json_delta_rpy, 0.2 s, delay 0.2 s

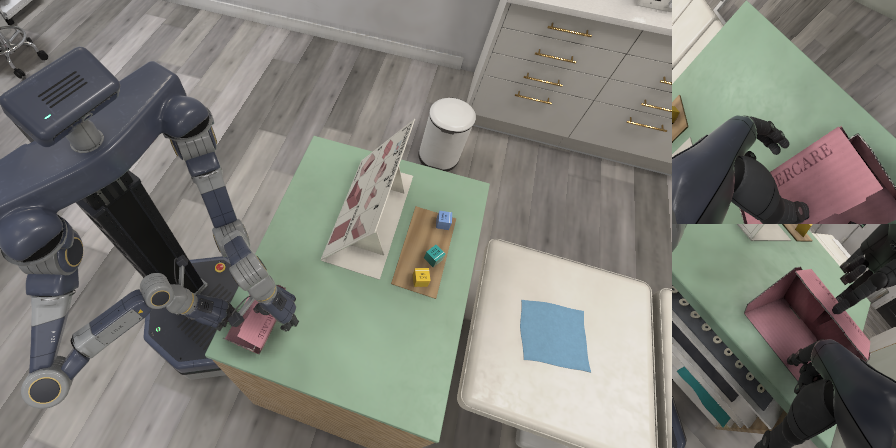R 338 -52 14, -4 -3 -100, 83 56 -5, 71, tips 15 -12 123, 15 105 124, 6 43 74, -10 40 66, -22 39 59. L 481 25 81, -32 -9 -94, -91 -24 33, 69, tips 15 -2 124, 23 -86 126, 6 -86 125, -10 -40 66, -21 -39 59. Base. Camera 835 -185 1209, -30 42 -86, 79 61 2

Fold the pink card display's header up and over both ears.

{"right": {"grip": 0.75, "index": {"index_x": -0.5, "index_y": 1.4, "index_z": -0.6}}, "left": {"position": {"x": 0.4, "y": 0.0, "z": 0.6}, "grip": 0.68, "thumb": {"thumb_x": 0.0, "thumb_y": -6.2, "thumb_z": 0.0}}}
